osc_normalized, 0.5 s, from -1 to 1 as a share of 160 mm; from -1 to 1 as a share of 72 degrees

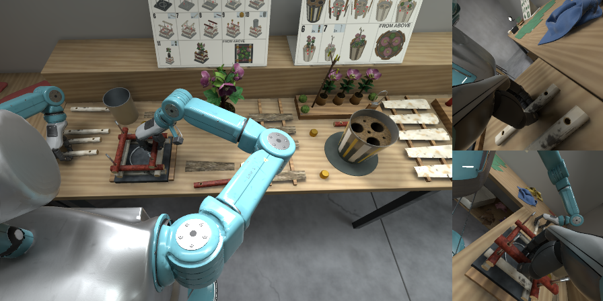R 419 -57 119, 0 5 -100, 0 100 5, 16, tips 14 31 124, 21 62 126, 4 62 125. L 464 305 15, -4 -1 -100, 100 3 -4, 16, tips 15 -31 124, 21 -63 125, 4 -62 125. Base. Camera 2 -293 787, 51 -1 -86, -2 -100 -1

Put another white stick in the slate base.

[-0.001, 0.000, -0.144, 0.000, 0.002, 0.000, 0.53, -0.007, -0.070, 0.013, 0.001, 0.055, 0.012, -0.001, 0.046, 0.007, 0.000, 0.000, 0.000, 0.000, 0.000, 0.000, 0.97, 0.000, 0.000, 0.000, 0.000, 0.000, 0.000, 0.000, 0.000, 0.000, 0.000, 0.000, 0.000]
